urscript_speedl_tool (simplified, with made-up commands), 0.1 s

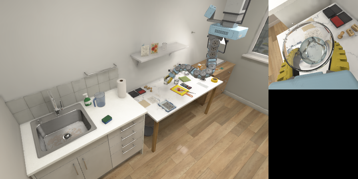R 428 1095 1737, -68 69 -24, -33 0 94, 70. Base. Camera 1361, 0 58 82, 100 0 0

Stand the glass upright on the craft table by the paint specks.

speedl(in_tool([0.000, 0.000, 0.000, 0.00, 0.00, 0.00]), a=5)
rq_move(89)
set_base([0.001, -0.314, 0.00])
